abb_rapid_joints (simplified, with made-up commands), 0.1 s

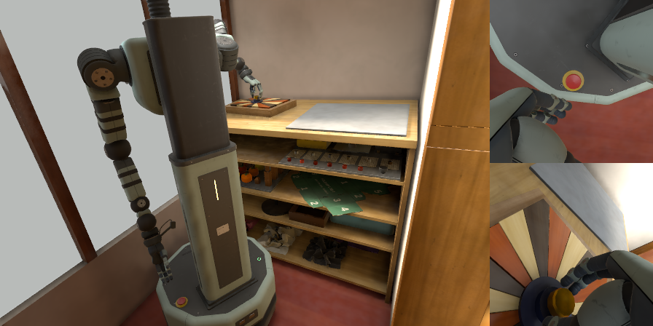R joints 117 21 -26 71 35 -67 104, 384 -548 880, 0 -1 -100, -97 -24 1, 35, tips 12 15 105, 20 63 106, 5 64 106, -8 34 55. L joints 25 3 6 56 4 1 -6, -78 202 419, -92 0 -39, -39 -1 92, 81, tips 13 10 103, 18 -89 104, 3 -90 105, -11 -90 102. Torso joints 690. Base. Camera -875 279 1144, 80 -45 -40, -53 -84 -10
T_ROB_R: MoveAbsJ [116.9,20.7,-25.5,71.3,34.5,-66.8,104.0], v10, fine, tool0;
T_ROB_R: g_MoveTo 35.2;
T_ROB_R: Set_thumb [12.3,15.4,104.7];
T_ROB_R: Set_index [19.9,62.9,105.7];
T_ROB_R: Set_middle [5.1,63.6,105.6];
T_ROB_R: Set_ring [-8.3,33.6,55.2];
T_ROB_L: MoveAbsJ [25.2,2.9,6.2,56.1,3.7,0.7,-5.6], v10, fine, tool0;
T_ROB_L: g_MoveTo 80.6;
T_ROB_L: Set_thumb [12.6,10.3,103.3];
T_ROB_L: Set_index [17.8,-89.0,104.3];
T_ROB_L: Set_middle [3.4,-89.5,105.3];
T_ROB_L: Set_ring [-10.6,-90.1,102.1];
Set_torso [690.3];
Set_base [0.0,0.0,0.0];

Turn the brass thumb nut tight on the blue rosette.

T_ROB_R: MoveAbsJ [123.3,14.8,-27.9,88.3,28.5,-43.2,89.7], v800, fine, tool0;
T_ROB_R: g_MoveTo 35.6;
T_ROB_R: Set_thumb [12.2,15.5,104.7];
T_ROB_R: Set_index [19.8,63.6,105.7];
T_ROB_R: Set_middle [5.1,63.7,105.6];
T_ROB_R: Set_ring [-8.3,33.6,55.3];
Set_base [-0.2,-0.2,0.0];
